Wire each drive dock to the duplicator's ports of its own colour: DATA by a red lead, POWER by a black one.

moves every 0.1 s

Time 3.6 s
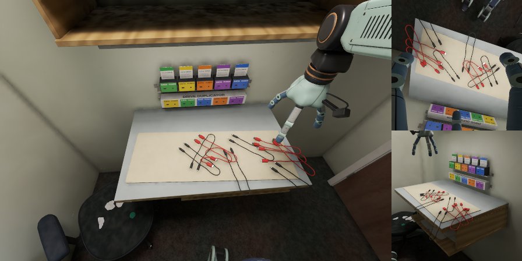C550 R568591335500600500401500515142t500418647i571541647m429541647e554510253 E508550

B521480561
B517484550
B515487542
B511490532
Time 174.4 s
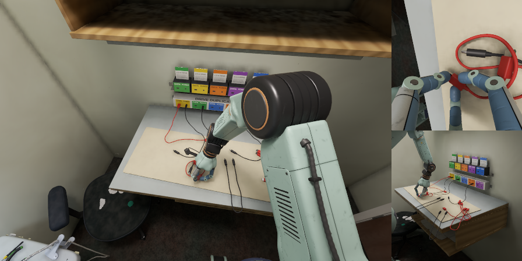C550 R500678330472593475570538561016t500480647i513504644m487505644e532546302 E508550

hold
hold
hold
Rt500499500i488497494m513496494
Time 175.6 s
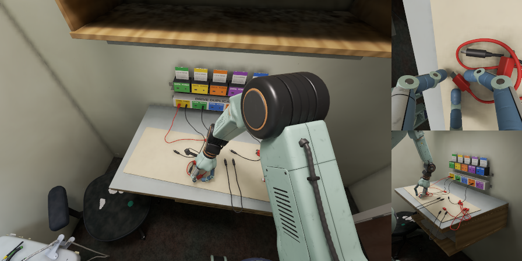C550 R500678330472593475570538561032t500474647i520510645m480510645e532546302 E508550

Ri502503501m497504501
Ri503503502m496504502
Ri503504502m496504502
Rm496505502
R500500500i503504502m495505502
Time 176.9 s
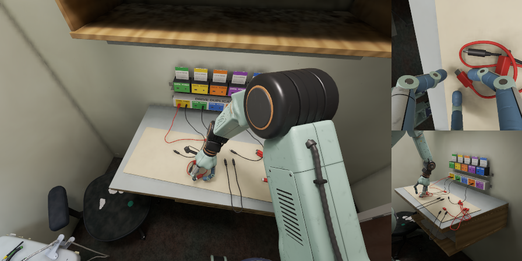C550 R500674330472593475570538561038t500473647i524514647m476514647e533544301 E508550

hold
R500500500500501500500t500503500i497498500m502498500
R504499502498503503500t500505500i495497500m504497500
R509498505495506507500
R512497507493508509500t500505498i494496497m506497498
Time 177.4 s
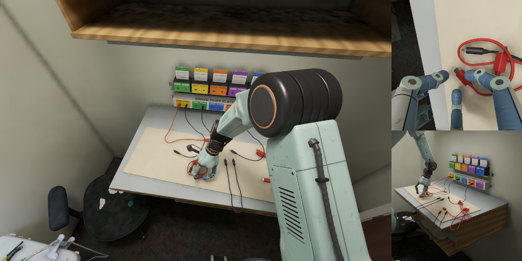C550 R502674331466590474570543556030t500478647i520511647m480512647e536544302 E508550

R512496508493509510500t500501500i499499500m501500500
R512496508493509510500m501500500
R512496507493508510500
R513496508494506508500
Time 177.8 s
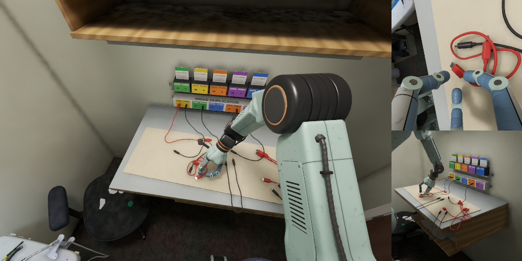C550 R507672334450581470569559542027t500479647i519510647m482511646e544548306 E508550

R514495509496504505500
R510496507
hold
R501500500
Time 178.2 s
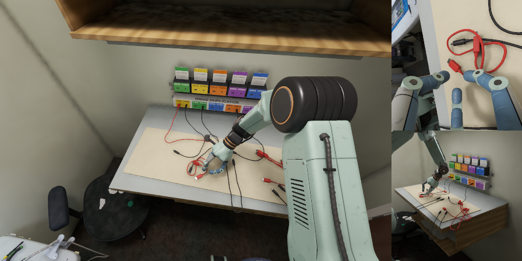C550 R511670337445578469568563538027t500479647i519510647m482511646e548550307 E508550

hold
hold
R495503498498501504500
R488506494495501509500
R485508492494502511500
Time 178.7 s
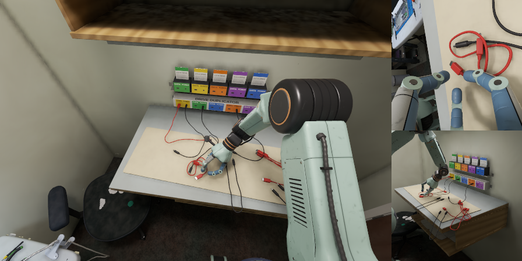C550 R508671336440573467564568535027t500479647i519510647m482511646e548553309 E508550

R485509492494502511500
R488510493496501507500
R492510496
R495509498500500501500
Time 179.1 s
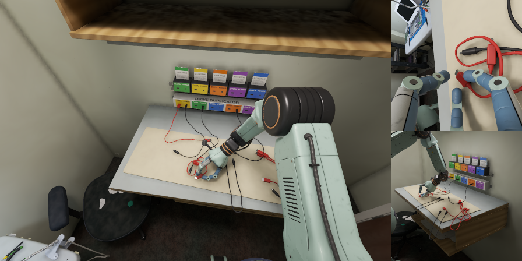C550 R503675333433565464557576530027t500479647i519510647m482511646e548559312 E508550

R498508499
R500508500
R501507500
Ri500501500
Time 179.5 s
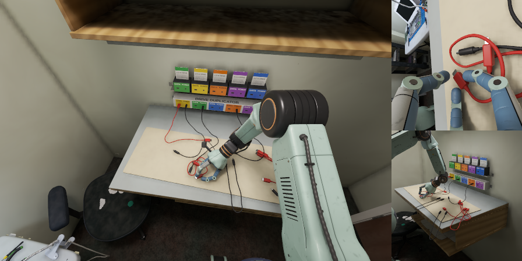C550 R502678333432564464557577530025t500479647i519508647m482509646e548562313 E508550

hold
R499502500i500504500m499503502
hold
Rt500503500i497503501m501503502
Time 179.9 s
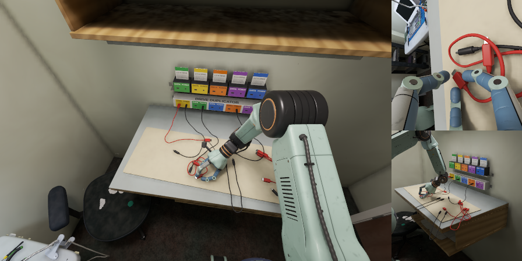C550 R502678333432564464557577530025t500479647i518508646m482508646e548562313 E508550

Rt500505500i496501501m504500501
Rt500505500i495500501m505500501
Rt500505500i494499500m506499500
Rt500502499i496500499m504501499
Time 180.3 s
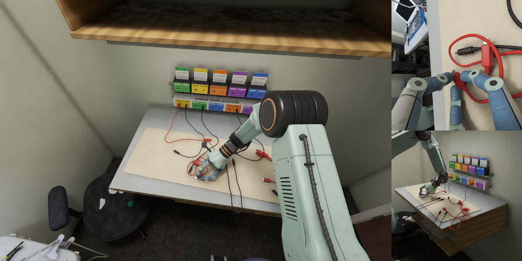C550 R502678333432564464557577530015t500485647i515506647m485506647e548562313 E508550

Rt500510495i486494493m514494493
Rt500518491i476489485m524489485
Rt500520488i471486479m529486479
Rt500513492i472489481m527489481
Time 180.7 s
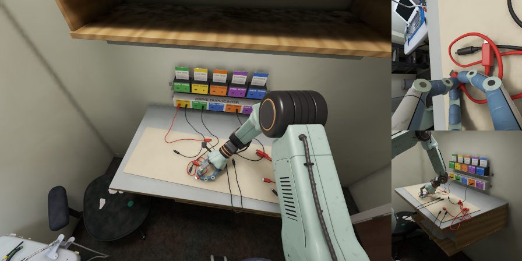C550 R502678333432564464557577530004t500496641i513502645m487502645e548562313 E508550

Rt500505497i479493488m521493488
Rt500504498
Ri480494489m520494489
Rt500504498
Ri481494489m519494489
Ri481494490m519494490
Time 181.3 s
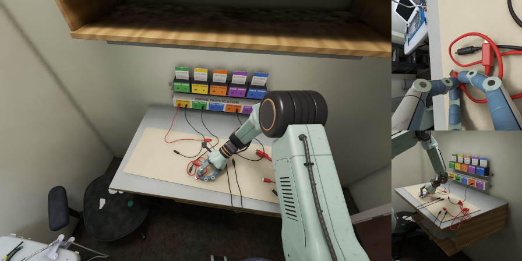C550 R502678333432564464557577530005t500496642i513503646m487502646e548562313 E508550

Rt500503499i482495491m518495491
R500499500
R500497500t500502499i483495491m517495491
R500493500t500502499i484496492m516496492
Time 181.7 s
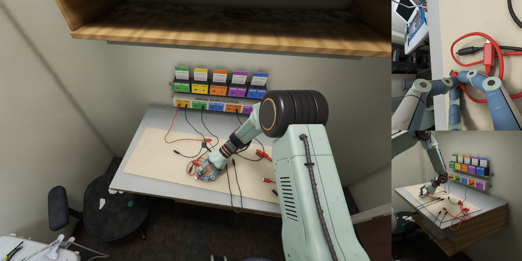C550 R502678333432564464557577530005t500496642i513503646m487502646e548562313 E508550

R500490500t500501500i485497493m515497493
R500487500t500500501i486497494m514497494
R500484500i487497494m513498494
R500482500t500499501i488498495m512498495
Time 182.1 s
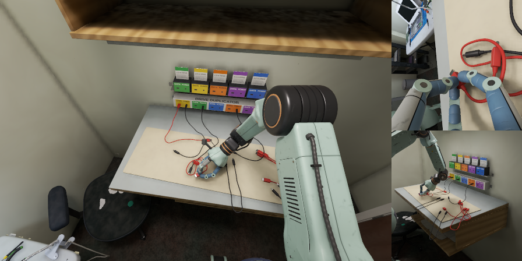C550 R502671333432564465557577530006t500495643i514503646m487503646e548557311 E508550

R500482500t500497501i490499496m510499496
R500488500t500496501i492500497m508500497
Rt500496502i493501498m507501498
hold
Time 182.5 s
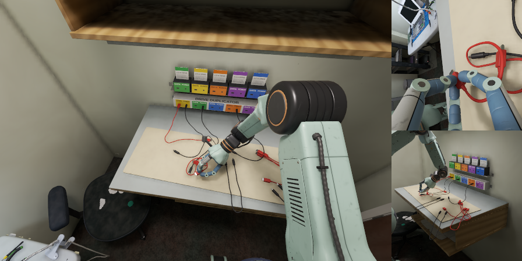C550 R502667333432564464557577530009t500491645i514504647m486504647e548553309 E508550

R500500500t500496502i497502500m503502500
Rt500497502i496502500m503503500
Ri495502499m504503499
Ri494502498m505502498
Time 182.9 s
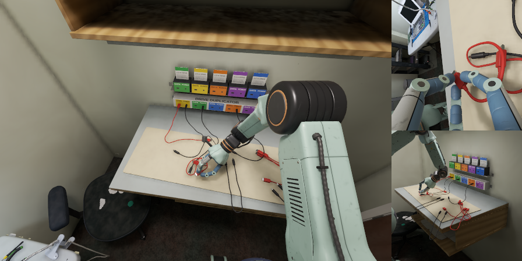C550 R502667333432564464557577530013t500488647i514507648m486507648e548554309 E508550

Rm506501498
Ri493500498
Ri493499497m507499497
R499497503505494499500i492499497m508499497
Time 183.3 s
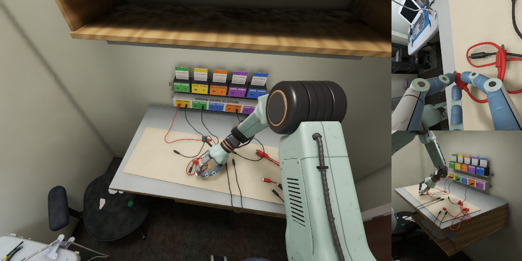C550 R502667333433565464557576531014t500488647i514508648m486508648e548554309 E508550

R499493506510488498500m508498497
R498491507512486497500i491498496m509498497
R498491507512485497500i490498496
R498491508512485497500m510498496
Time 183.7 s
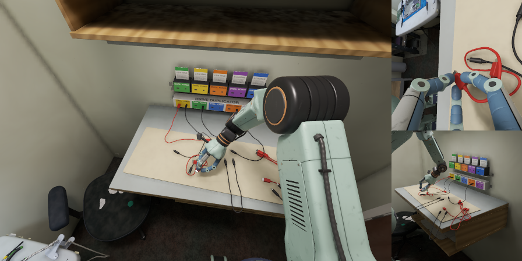C550 R502664335442573463551568553013t500488647i514508648m486508648e544549306 E508550

R498492509511485497500i489497496
R498493510511485497500i489497495m511497495
R498494510512485497500
R498494509511485496500i488497495m512497495
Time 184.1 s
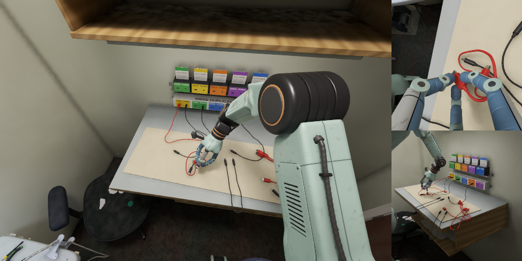C550 R502661340455582465538553576013t500488647i513507648m486507648e541546304 E508550

R498494510511485496500i488497495m513498495
R498495511511484497500i487498494m513498494
R498496511510484497500i487498494m514498494
R498497511510485496500i486498494
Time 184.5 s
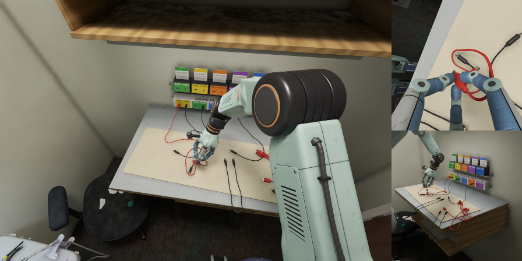C550 R501659345468590470520538590012t500488647i513506647m487506647e537544302 E508550

R497498511510484496500m514498494
R497498511509484496500i485498494m515498494
R497498512509484496500i485498493
R498498512509484496500i484498493m516498493
